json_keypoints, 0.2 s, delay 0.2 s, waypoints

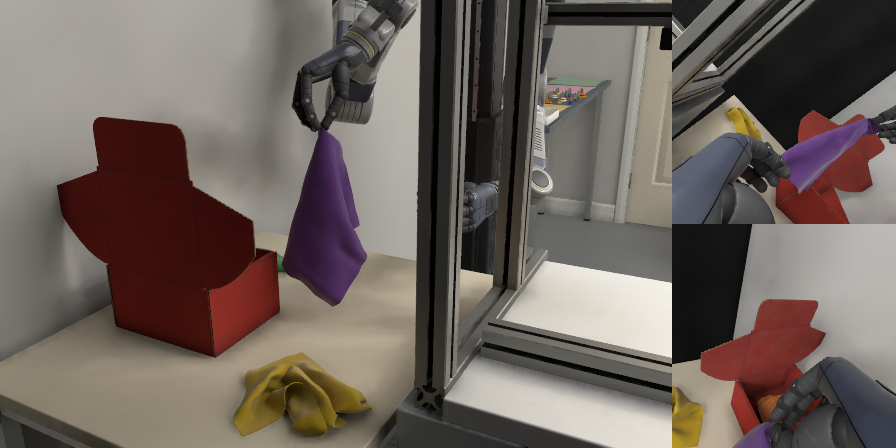R 539 -13 333, 35 12 -93, 64 -76 14, 0, tips 14 41 122, 20 55 125, 4 56 124, -12 52 122, -28 54 109. L 363 93 169, 43 -91 0, -91 -43 0, 49, tips 14 -15 124, 21 -79 125, 4 -79 126, -12 -80 122, -28 -81 110. Base. Camera 1452 559 549, -81 -49 -34, -51 86 -3
{"right": {"points": [498.0, -28.2, 444.5, 533.0, -5.9, 331.5, 545.8, -21.0, 334.2], "thumb": [14.4, 41.2, 122.1], "index": [20.5, 55.5, 125.1], "middle": [4.4, 56.3, 124.3], "ring": [-12.4, 51.9, 121.7], "little": [-28.0, 53.9, 109.1]}, "left": {"points": [312.3, 201.7, 169.3, 331.9, 78.4, 169.0, 394.6, 107.8, 168.8], "thumb": [14.4, -15.0, 124.0], "index": [21.1, -79.0, 125.5], "middle": [3.6, -79.3, 125.5], "ring": [-12.4, -79.7, 121.5], "little": [-28.0, -81.4, 109.7]}, "base": [0.0, 0.0, 0.000]}

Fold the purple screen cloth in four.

{"right": {"points": [498.0, -28.0, 445.0, 533.0, -6.4, 331.8, 545.9, -21.4, 334.7], "thumb": [15.7, 46.4, 120.2], "index": [20.6, 51.8, 123.5], "middle": [4.5, 55.6, 124.5], "ring": [-12.4, 52.3, 121.7], "little": [-27.9, 54.8, 109.1]}, "left": {"points": [312.0, 201.3, 169.1, 332.2, 78.1, 168.4, 394.3, 107.5, 168.4], "thumb": [14.7, -16.5, 124.0], "index": [21.1, -78.1, 125.5], "middle": [3.7, -79.0, 125.5], "ring": [-12.4, -79.4, 121.6], "little": [-27.9, -80.9, 109.7]}, "base": [0.4, 0.3, 0.000]}
